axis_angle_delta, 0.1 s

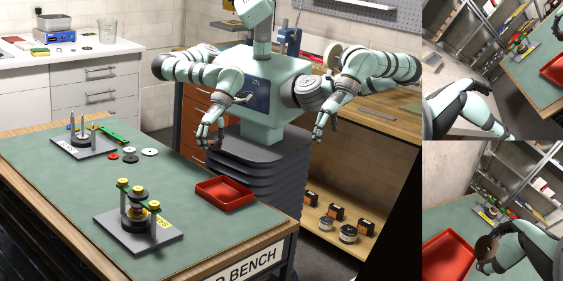R 478 154 169, 2 16 -99, 99 -12 0, 48, tips 12 9 104, 20 68 106, 5 70 105. L 397 461 281, 0 0 -100, -100 0 0, 81, tips 13 10 103, 18 -89 104, 3 -90 105. Camera 1547 996 767, -72 -57 -40, -64 76 7

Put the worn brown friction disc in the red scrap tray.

right position: -0.7 4.2 -2.2; rotation: 0.15 -0.09 -0.98 0.1; gripper: 3.3; thumb: 0.1 1.2 -0.1; index: -0.1 -0.6 0.0; middle: 0.0 -0.6 -0.1
left position: 0.0 0.0 0.0
